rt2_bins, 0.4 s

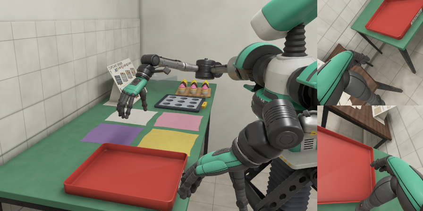R 519 -241 214, 1 0 -100, 72 70 0, 96, tips 15 -12 123, 21 106 124, 4 106 125, -13 107 122, -28 104 102. L 396 372 233, -1 0 -100, -70 72 1, 96, tips 15 12 123, 21 -106 124, 4 -106 125, -13 -107 122, -28 -104 102. Base. Camera 584 836 585, -14 -94 -30, -99 14 2

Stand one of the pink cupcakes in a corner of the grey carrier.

0 128 128 128 128 128 128 0 128 128 128 128 128 128 128 128 128 128 128 128 128 128 128 128 128 128 128 128 128 0 128 128 128 128 128 128 128 128 128 128 128 128 128 128 128 122 94 117
